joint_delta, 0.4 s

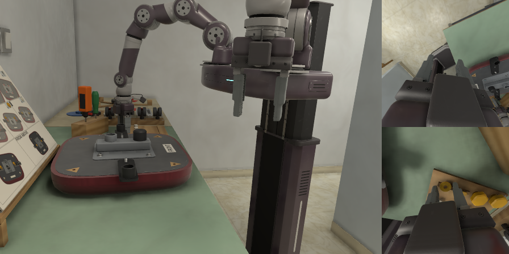R joints 38 53 34 76 0 17 -56, 372 -434 838, -1 0 -100, 31 -95 -1, 37. L joints 42 15 16 119 0 29 3, 298 403 1073, 0 1 -100, 70 -71 0, 58. Torso joints 822. Base. Camera 606 806 1156, -40 -89 -23, -92 40 4

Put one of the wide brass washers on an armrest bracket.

R499513499490500496501500 B500500500
